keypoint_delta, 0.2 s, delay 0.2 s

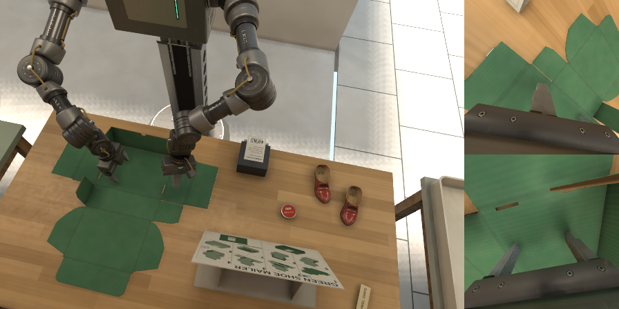R -387 1128 517, 13 99 -3, 23 0 97, 90. L -152 1043 424, -17 92 -36, -93 -27 -25, 0. Base. Camera 1144, 4 88 47, 100 -5 0

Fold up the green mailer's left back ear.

R500511501501499498499500498 L517539453510501498512495487
